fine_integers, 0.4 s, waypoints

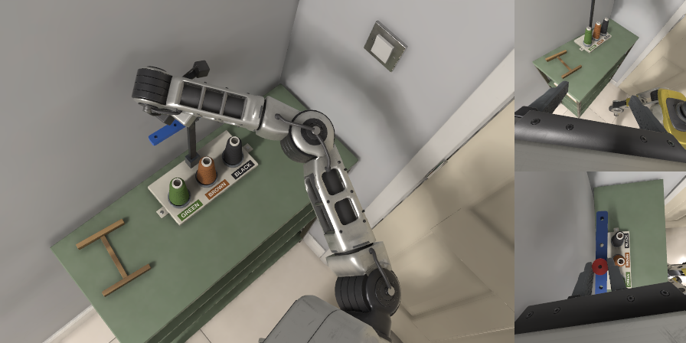R 495 -483 282, -14 -40 -91, -94 35 0, 26. L 409 73 278, -5 -79 -62, -100 3 4, 110. Camera 270 7 1179, 4 -41 -91, -94 -31 10
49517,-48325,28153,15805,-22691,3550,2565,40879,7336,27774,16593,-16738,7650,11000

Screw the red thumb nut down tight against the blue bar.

49310,-48409,28153,22837,-16905,5108,3665,40888,7232,27781,16651,-16691,7678,11000
